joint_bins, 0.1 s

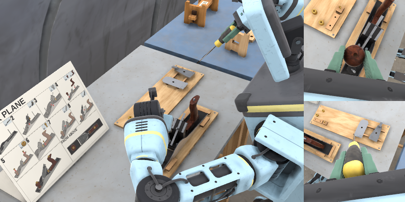R joints 131 85 -74 133 -79 72 17, 420 -296 263, 53 38 -76, 57 -82 -1, 29. L joints 129 67 -99 126 -73 53 -19, 435 175 142, 16 -59 -79, -96 -27 1, 39. Torso joints 408. Base. Camera -51 990 1025, 42 -65 -63, -84 -54 0

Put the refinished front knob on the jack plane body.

128 128 128 128 128 128 128 0 128 128 128 128 128 128 128 1 128 128 128 128
